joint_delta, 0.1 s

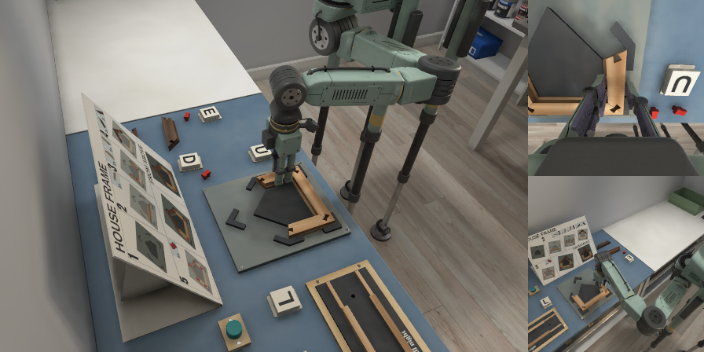R joints -102 96 82 115 -99 -95 -12, 539 305 43, 0 0 -100, -3 -100 0, 31. Torso joints 591. Base. Camera 895 918 755, -32 -62 -72, -91 42 4

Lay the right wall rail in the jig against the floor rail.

R500500499500499500500509 B500500500
